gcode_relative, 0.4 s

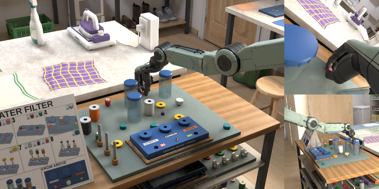R 826 334 39, 0 0 -100, 97 26 0, 10, tips 20 40 149, 31 69 150, 8 70 150, -13 48 80. Base. Camera -702 812 927, 83 -26 -49, -29 -96 0

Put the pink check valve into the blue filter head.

G91 G1 X0.0 Y0.0 Z0.0 A0.0 B0.0 C0.0 S0.0
M100 (thumb) 0.7 3.6 -1.1
M100 (index) -0.1 -2.0 -0.5
M100 (middle) 0.1 -2.2 -0.8
M100 (ring) 0.0 -0.3 -1.3
